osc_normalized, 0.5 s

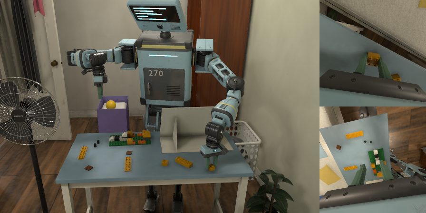R 350 -330 312, 0 0 -100, -97 -25 0, 41. L 535 311 23, 0 0 -100, 45 -89 0, 31. Base. Camera 1725 229 828, -92 -14 -38, -15 99 0

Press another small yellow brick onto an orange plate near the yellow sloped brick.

[0.004, -0.001, 0.001, 0.000, 0.000, 0.000, 0.26, -0.032, -0.619, 0.256, 0.007, -0.008, -0.052, 1.00, 0.000, 0.000, 0.000]
